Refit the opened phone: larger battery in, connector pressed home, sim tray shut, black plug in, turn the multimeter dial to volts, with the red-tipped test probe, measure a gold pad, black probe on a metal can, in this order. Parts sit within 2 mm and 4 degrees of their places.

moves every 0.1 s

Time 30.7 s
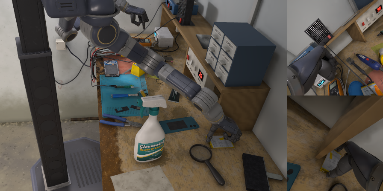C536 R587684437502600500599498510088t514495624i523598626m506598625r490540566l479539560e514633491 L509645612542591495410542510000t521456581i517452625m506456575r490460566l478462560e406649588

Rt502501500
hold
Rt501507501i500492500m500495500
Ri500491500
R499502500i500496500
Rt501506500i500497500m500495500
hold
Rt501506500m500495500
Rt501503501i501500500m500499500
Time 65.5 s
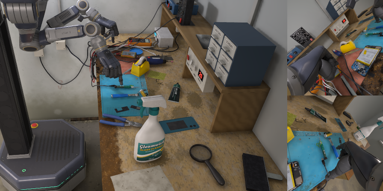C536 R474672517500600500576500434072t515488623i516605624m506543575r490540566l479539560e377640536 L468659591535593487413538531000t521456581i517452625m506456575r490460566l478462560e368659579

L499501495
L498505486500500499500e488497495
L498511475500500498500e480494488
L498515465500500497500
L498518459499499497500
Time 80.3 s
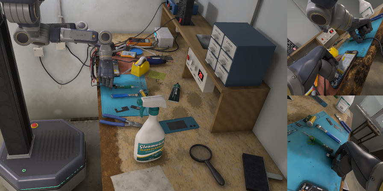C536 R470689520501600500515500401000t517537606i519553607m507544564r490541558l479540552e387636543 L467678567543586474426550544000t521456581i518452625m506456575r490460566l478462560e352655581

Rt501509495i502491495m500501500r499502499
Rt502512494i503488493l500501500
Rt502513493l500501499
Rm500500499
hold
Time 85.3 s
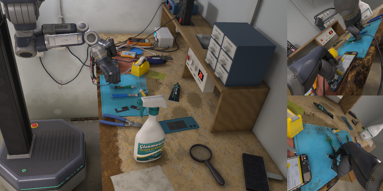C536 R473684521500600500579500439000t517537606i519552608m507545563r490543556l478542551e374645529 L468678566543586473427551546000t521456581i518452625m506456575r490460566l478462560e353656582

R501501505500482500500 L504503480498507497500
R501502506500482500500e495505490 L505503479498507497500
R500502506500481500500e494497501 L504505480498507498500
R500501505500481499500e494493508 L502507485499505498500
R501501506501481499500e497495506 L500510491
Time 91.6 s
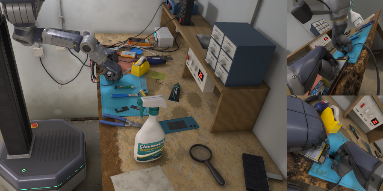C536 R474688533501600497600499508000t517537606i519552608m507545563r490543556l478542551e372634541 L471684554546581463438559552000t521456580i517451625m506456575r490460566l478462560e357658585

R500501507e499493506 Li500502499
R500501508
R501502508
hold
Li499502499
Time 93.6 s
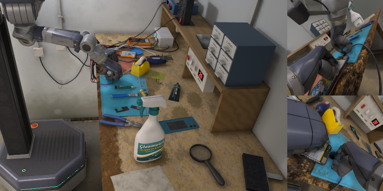C536 R474688535501600498600499508000t517537606i519552608m507545563r490543556l478542551e372632543 L470684554545581463438558552000t521456581i516448626m506456575r490460566l478462560e357658585

R502501497 Li500502499
R503502496 Li500503498
R503502495t503508496i502490493
Rt502507497i502492494 Li500505498
Rt502509496i502491493
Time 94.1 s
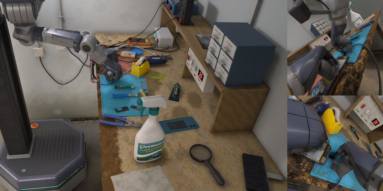C536 R474688534501600498600499509000t519536607i519551608m507545563r490543556l478542551e372633542 L470684554546581463438559552000t521456581i517449625m506456575r490460566l478462560e357658585

Rt501510495i502490492
Rt501512494i502489492
Rt501513493i503488491 Li500504498
Li500504498
Li500504498
Li500504498
Li500504498
Li500504498
Li500504498
Li500504498
Li500504498
Li500504498
R502502498 Li500504498
R503501500 Li500504498
Li500504498
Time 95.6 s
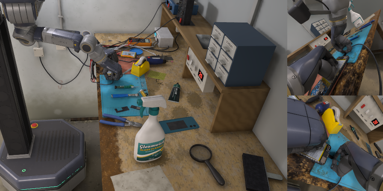C536 R474688534501600497600499509000t519536607i519551607m507545563r490543556l478542551e372632542 L471684554546581463438559552000t521456581i517449625m506456575r490460566l478462560e357658585

Li500504498
Li500504498
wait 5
Rt500507497i501494496 Li500503498
Rt501500500i500499500
Rt500498500i500501500
R502502499t500497500i500503500
Rt500496500i499505500
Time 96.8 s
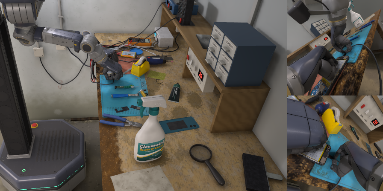C536 R474688534501600498600499509000t519535606i519552608m507545563r490543556l478542551e372632542 L471684554546581463438559552000t521456581i517449625m506456575r490460566l478462560e357658585

Rt500492501i499511500m500500502r500499502l500499501
Rt500495500i499509500m500499506r501497503l501497503
R502501500t499499500r500498506l500499504
Rm500500506r500499504l501499503
Rm500500505r500500503l500501504
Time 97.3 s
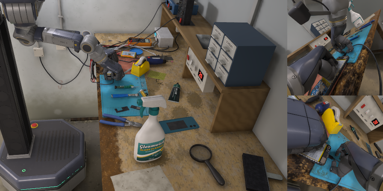C536 R474688534501600498600499509009t518530607i518563608m507544569r490540561l478540555e373632542 L471684554546581463438559552000t521456581i517449625m506456575r490460566l478462560e357658585

Rm500499505r500500502l501499504
Rr500500502l501499504
Rr500500502
Rr500500502
Rr500500502
Rr500500502
R502499499 L501518498
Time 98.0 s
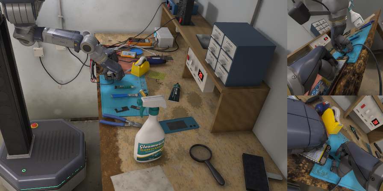C536 R474688534501600498600499509008t518531607i518563608m507543574r490540565l479539559e373632542 L471684554546581463438559552000t521456581i517449625m506456575r490460566l478462560e357658585

R502496499 L501515498i500503499
R502491496 L501509498
R502487491 L500500499
R502482482 L500494497i500502499
R501478471 L501490493i499500499
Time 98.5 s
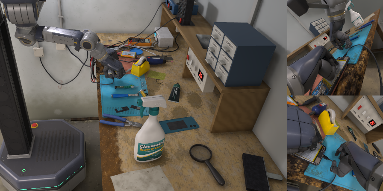C536 R475682530500600498600500508008t518531607i518563608m507543574r490540566l479539559e374633543 L471683553543583464437556553000t521456580i517453624m506456575r490460566l478462560e357658585

R500479468 L500490488i499498500
R499484474 L500494484i500498501
R499490484 L501498481
R500496493 L502500480
L501501482
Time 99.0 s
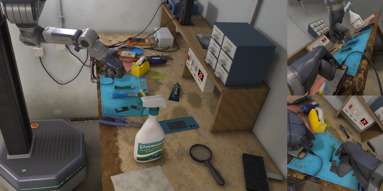C536 R476675519501600498600500509008t518531607i518563608m507543574r490540566l479539559e379636541 L472680545543583465436556553000t521456581i518452625m506456575r490460566l478462560e359658587

R499500500 L500502485
L500504490
L499507495
L499509499
L499509500
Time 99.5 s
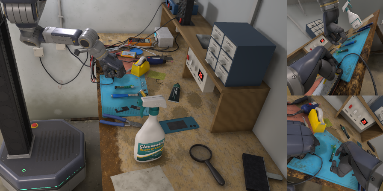C536 R476675519500600498600500509008t518531607i518563608m507543574r490540566l479539559e379636542 L472683540543583464436556553000t521456581i518452625m506456575r490460566l478462560e360659588

L500507500
L499507499
hold
L500507499
Li500502499
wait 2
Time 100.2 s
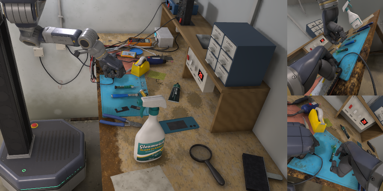C536 R476675519501600498600500509008t518531607i518563608m507543574r490540566l479539559e379636542 L473684540544582464437557553000t521456580i517452624m506456575r490460566l478462560e360659588

Li499500500
hold
R499499499 L499507500
Li500501500
Li500502499
hold
Li500503499
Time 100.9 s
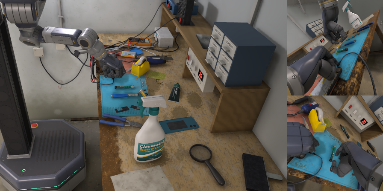C536 R475674519501600498600500509008t518531607i518563608m507543574r490540566l479539559e378636541 L472684541544582464437557553000t521456581i517450625m506456575r490460566l478462560e360659588

Li501506498
hold
Li500504499
hold
Li500504499
Li500504499
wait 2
L500504499
L500501500
L499495501
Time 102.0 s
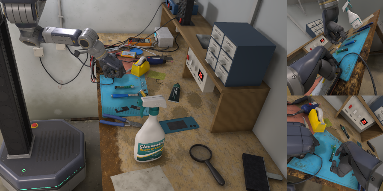C536 R476675519501600498600500509008t518531607i518563608m507543574r490540566l479539559e379636542 L473683540544582464437557553000t521456580i517452624m506456575r490460566l478462560e360659588

L499489503501500501500i500503499
L498483510501498502500
L497480519502496503500i500499500e496498493
L496480528504495504500i500498501e496498491
L496480534504494505500
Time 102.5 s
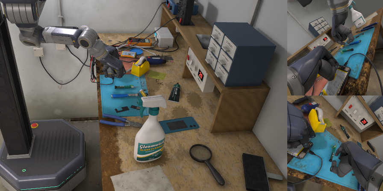C536 R476674519500600498600500509008t518531607i518563608m507543574r490540566l479539559e378636542 L472676547542585468433553552000t521456580i518455624m506456575r490460566l478462560e359658586

L496481535504493505500
L497482533504494505500i499498501
L498486525503496504500
L498491516502497503500
L498496507
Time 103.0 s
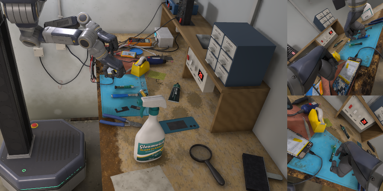C536 R476675519500600498600500509008t518531607i518563608m507543574r490540566l479539559e378636542 L470667564537590477423543547000t521456581i517452624m506456575r490460566l478462560e360658584

L499498502
hold
hold
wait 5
R498500500
hold
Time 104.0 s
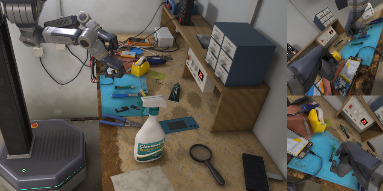C536 R476675519500600498600500509008t518531607i518563608m507543574r490540566l479539559e378636541 L469667565536591478423543547000t521456580i517452625m506456575r490460566l478462560e360658584

hold
R499499499
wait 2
Lt500500508i499491503m500500504
Lt498507527i500478504m499496521
Lt496530541i501460503m498474542
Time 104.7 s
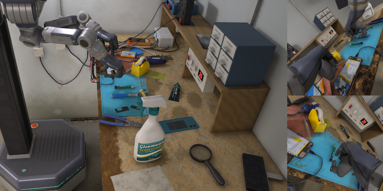C536 R475674519500600498600500509008t518531607i518563608m507543574r490540566l479539559e378636541 L469667565536591478423543547000t521456590i516443627m506457581r490460566l478462560e360658584

Lt495553533i506454498m499449544l501499500
Lt496549517i505469497m499448528
Lt498529503i506480496m502466509
Lt499510499m502481500
Lt500504499
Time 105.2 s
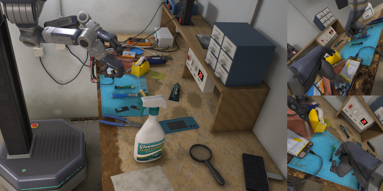C536 R475675519500600498600500509008t518531607i518563608m507543574r490540566l479539559e378636541 L469667565536591478423543547095t515509624i523397625m505401626r490460566l479461560e360658584

hold
L500499501t500492501i500508501m500506500
L503497507501499501500t500484501i500515501m500512500
L506495517502497502500t500485501i500514501m500512500
L511492529502495504500t500488500i500511500m500512500
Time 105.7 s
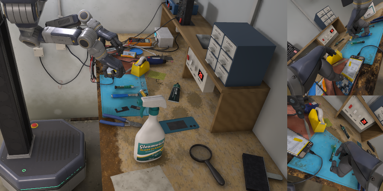C536 R475675519500600498600500509008t518531607i518563608m507543574r490540566l479539559e378636541 L471666569535591480421541546077t515498624i524408626m506405625r490460566l479461560e363659585

L516488539502494506500t500487500i500511500m500512500
R499499501 L518487545503494507500t500486500i500511500m500512500
R499499503500498500500 L519486547503493507500t500487500i500511500m500512500
R497497509499494499500 L519486548503493507500t500490500i500512500m500512500
R495495514499490499500 L519486548503493507500t500491500i500512500m500512500
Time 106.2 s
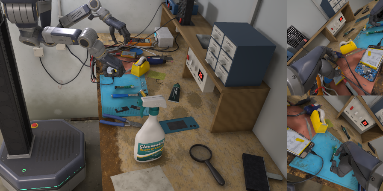C536 R475674521501600497599499513008t518531607i518563608m507543574r490540566l479539559e377636541 L480659594525596488412528537042t515480625i524424626m506423625r490460566l479461560e384661596

R494494520499486499500 L519489548503493507500t500492500i500506500m500511500
R493493525499483499500e494503495 L521493547503494506500t500497500i500505500m500505500
R493492527499482499500e495503495 L522498547503494505500t500501500i500502500m500501500
R493492527499481499500e498505494 L523502547503494505500t501491498i499507499m500504499r500500499l500500498
R492493526499481498500e498505494 L523504548503495505500t500499500i500502500m500501500r500501500l500500499
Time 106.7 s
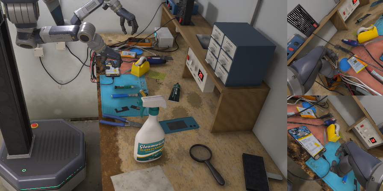C536 R471670534504600495590498543008t518531607i518563608m507543574r490540566l479539559e374638538 L491657621515599494405516527026t515474624i524434626m506432625r490460566l479461560e402655609

R492492527499482498500 L523504547503495505500t500491498i499505499m500505499r500500499l500500499
R493492527499482499500 L522504544503495505500t499503500i500498500m500499500r500500501l500500501
R493493526499481499500 L520504540503495504500
R493494527499482499500 L515503530502496503500t500504501
R494496530499482499500 L509501518t500502501
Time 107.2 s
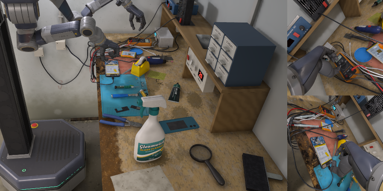C536 R468667550509600495570497571008t518531607i518563608m507543574r490540566l479539559e375640535 L501660644506600499402506520023t515472624i523434625m506434625r490460567l478461560e414646621

R496499533499482498500 L504500508501499500500
R497502535499481498500e509499504
R498504536499481499500e510497507
R499504537499482499500e512497507
R499504538499482498500e513497507
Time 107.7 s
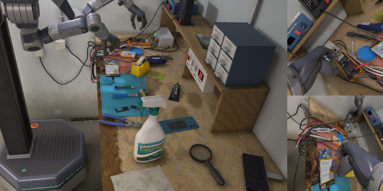C536 R466668570513599496541499591008t518531607i518563608m507543574r490540566l479539559e380640537 L502660647505600499402505519024t515473624i523434625m506433625r490460567l478461560e415645622

R498504538500482498500e513495508
R498504538500482499500e515494509
R498504537499482499500e516493510
R498504536499482498500e516492510
R499504532500484498500e515492509
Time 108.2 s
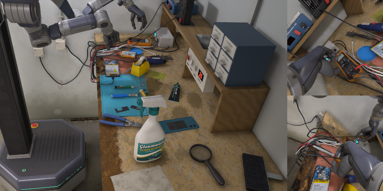C536 R465671591516599499507500600008t518531607i518563608m507543574r490540566l479539559e387636543 L502660647505600499402506519024t515473624i523434625m506433625r490460567l478461560e415645621

R499503523500489499500
R499501514500493499500
R499500506
R499499501501499500500
hold
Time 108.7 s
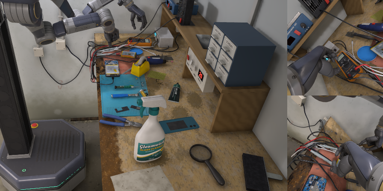C536 R465672599518598500495500600008t518531607i518563608m507543574r490540566l479539559e391635545 L502660647506600499402506519024t515473624i523434625m506433625r490460567l478461560e415645621

hold
hold
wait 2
L501504497
L503511495
L505519492
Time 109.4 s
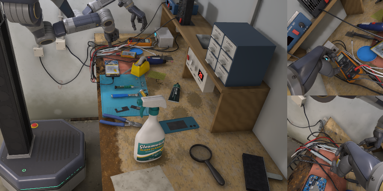C536 R465672599517598501495500600008t518531607i518563608m507543574r490540566l479539559e391635545 L503663646506600499402506519024t515473624i523434625m506433625r490460567l478461560e414645621

L506524491
L506522492
L504518494
L501513497
L499510498
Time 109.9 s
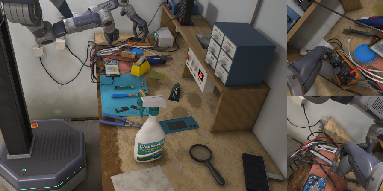C536 R465672599517598501495500600008t518531607i518563608m507543574r490540566l479539559e391635545 L506673643505600499402505519024t515473624i523434625m506433625r490460567l478461560e413648618

L499506499
L499504499500501500500
L499502499
hold
hold
Lt500494500i500504500m500504500
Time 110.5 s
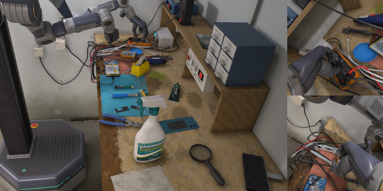C536 R465672598517598501495500600008t518531607i518563608m507543574r490540566l479539559e391635545 L506675643505600499402505520024t515473624i523434625m506433625r490460567l478461560e413648618

hold
Li500505500m500504500
Lt500494499i500505500m500504500
Lt500499499i500505500m500504500
Li500505500m500504500
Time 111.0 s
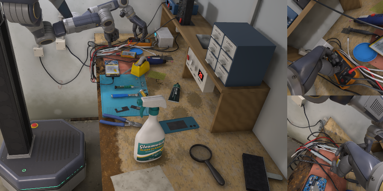C536 R465672599517598501495500600008t518531607i518563608m507543574r490540566l479539559e391635545 L506675643505600499402505520013t515469624i523442625m506440625r490460567l478461560e413648618

L500502499i500505500m500504500
Lt500500501i500505500m500504500
Lt500501500i500505500m500504500
Li500504500m500504500
Lm500505500
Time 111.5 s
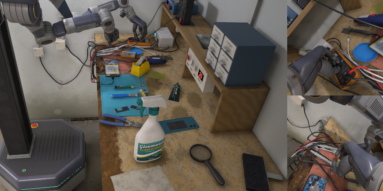C536 R465672599517598501495500600008t518531607i518563608m507543574r490540566l479539559e391635545 L506676643505600499402505520008t515471624i524449626m506446625r490460567l478461560e413648618

Lt500497500m500500499r500500499
Lt500490498i499504498m500502498r500500498l501500499
Lt501483496i498507497m499504497r500500497l501500497
Lt502478492i497509495m499507496r500500497
Lt502479493i497510496r500500497l501500497
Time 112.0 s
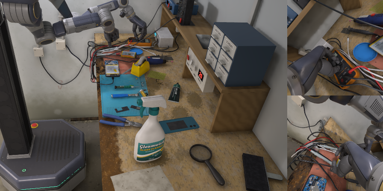C536 R465671599517598501495500600008t518531607i518563608m507543574r490540566l479539559e391635545 L506676643505600499402505520003t515467624i523450625m506449623r490460563l479461557e413648618

Lt502479493i497511496m500506498r500500497l501500498
Lm500506498r500500497l501500498
Li498511495r500500497l500500498
Lr500500497l500500498
hold
Lr500499498l500499498
hold
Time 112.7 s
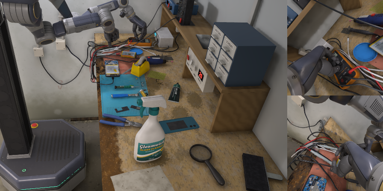C536 R465671599517598501495500600008t518531607i518563608m507543574r490540566l479539559e391635545 L506676643505600499402505520002t515468624i523450625m506450623r491460558l479460553e413648618

hold
L500501499500505500500i498510496r499499499l500499499
L500501499500510500500
L500501498500513500500
L500501498500515500500r500499499l500499499
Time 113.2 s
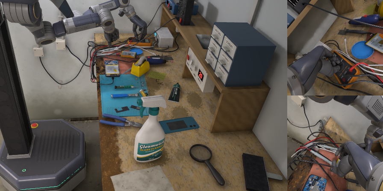C536 R465671599517598501495500600008t518531607i518563608m507543574r490540566l479539559e391635545 L506676643505600499405505531002t515468624i525451625m506450623r490459557l478459552e414646620

L499501498500516500500
L499501499500516500500
L499501499500516500500
L499501499500516500500
L499501499500516500500
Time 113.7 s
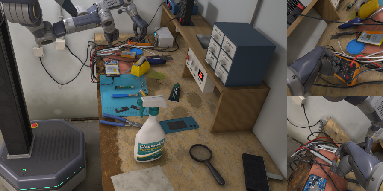C536 R465671598517598501495500600008t518531607i518563608m507543574r490540566l479539559e391635545 L506676642504600497420505560002t515468624i525450625m506450624r490458556l478458551e419640625

L499501499500516500500
L499501499500516500500
L499501499500516500500
L499501499500516500500
L499501499500516500500
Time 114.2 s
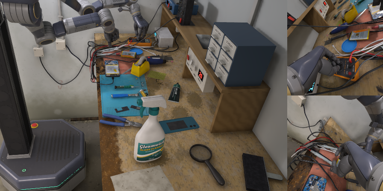C536 R465671598517598501495500600008t518531607i518563608m507543574r490540566l479539559e391635545 L506676642503600496441505580002t516467624i525450625m506449624r490458556l478458551e425632629

L499501499500515500500
L499501500500512500500
L499501500500507500500
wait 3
Li496511495m499507496r500499499
hold
hold
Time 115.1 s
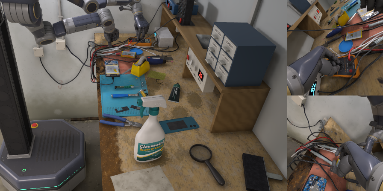C536 R465671598517598501495500600008t518531607i518563608m507543574r490540566l479539559e391635545 L505676642503600495453506588002t516467624i525450625m506450623r490457556l478458551e430624631

L499499499
hold
hold
hold
L499499499
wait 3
Li495512495
hold
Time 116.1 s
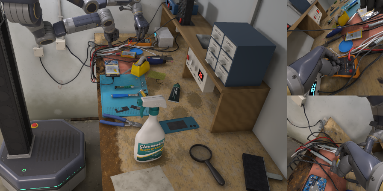C536 R465672599517598501495500600008t518531607i518563608m507543574r490540566l479539559e391635545 L505675642503600495453506588002t516467624i525450625m506450623r490457556l478458551e430625631

hold
hold
R500506499 L500500499t501484495i498510496m500505497
R500513500 L500501500t500494498i499504498m500502499
R500520499 Lt500501500i500499500m500499500
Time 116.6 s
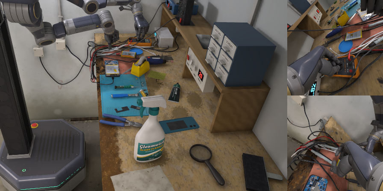C536 R465674599517598501495500600008t518531607i518563608m507543574r490540566l479539559e391636544 L505676642503600495453506588003t516467624i524449626m506449623r490457556l478458551e430624631

R500524499 Lt500502500i500498500m500498500
R501523499 Lt500503500i500497500m500497500
R500519499 Lt499504500i500496500m500496500
R500513499e500501499 L499498499t499505500i499496500
R499510499 L498495499t498505500
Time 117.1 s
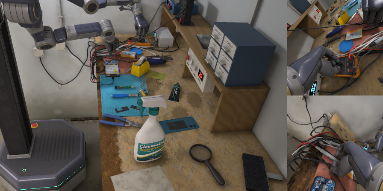C536 R465685599517598501495500600008t518531607i518563608m507543574r490540566l479539559e392639541 L506676642503600495453505588009t517470624i524445626m506445623r490457556l478458551e430624631

R498506500 L497488498t499502500i499497500m500497500r500501501l500501501
R498504499 L496482497t499497500i500494500m500496501r500501502
L491475495t500495501i501495500m500496502r500501505l501502505
L486472493m500497502r500501504l500501503
L486476493m500498501r500501507l501502506
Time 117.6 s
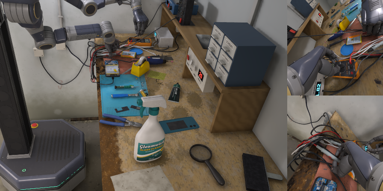C536 R465687599518598501495500600007t516531606i518563608m507543574r490540566l479539559e392639541 L502665641503600495453505588015t515469625i524438626m506440625r490459560l478460554e427628631

Rt503499500 L489482494
L493490496r500501505l501501504
L497496498r500500502
R498501499t504499501
hold
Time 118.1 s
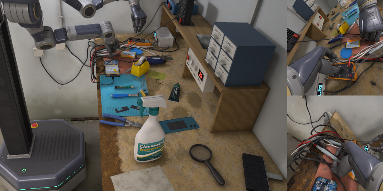C536 R465687599518598501495500600007t517531606i518563608m507543574r490540566l479539559e392639541 L500661639503600495453506588015t515469625i524438626m506439626r490460566l479461559e426630630

hold
hold
Rt503499501
L499499498
Rt503499502
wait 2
Rt501504500i500495500
Rt500505500
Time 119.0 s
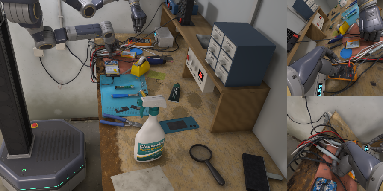C536 R465687599518598501495500600005t517533607i518561608m507543574r490540566l479539559e392639541 L500661639503600495453506588015t515469625i524438626m506439626r490460566l479461559e426630630

Ri500495500
Ri501495500
Rt501496500i501494500
Rt501503497i501494496r500500499
Rt503515490i504483489m500500498r500500497l500501498
